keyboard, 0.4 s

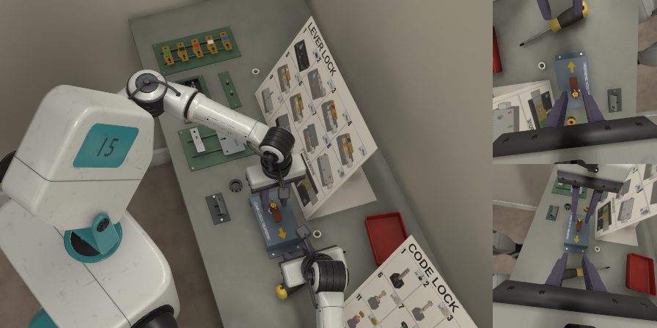R 96 1431 643, -17 82 54, 95 -1 31, 36. L 50 1471 798, 0 100 0, -95 0 -31, 36. Base. Camera 1546, -1 85 53, 100 1 0

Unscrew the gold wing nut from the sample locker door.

L> f1 x36
